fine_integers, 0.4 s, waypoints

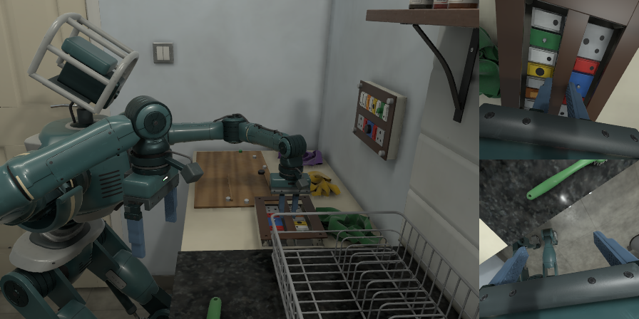R 382 -298 249, 0 0 -100, 0 -100 0, 110. L 548 178 64, 0 0 -100, -95 -31 0, 24. Base. Camera 684 -830 617, -25 90 -36, 96 28 2
38188,-29810,24878,31416,2,-7,11000,54844,17802,6398,25402,-18462,-49,2420,0,0,0

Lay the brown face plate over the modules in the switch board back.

38193,-29801,24907,31418,3,-4,11000,54744,17965,5859,25428,-18321,-207,20,2,4,1
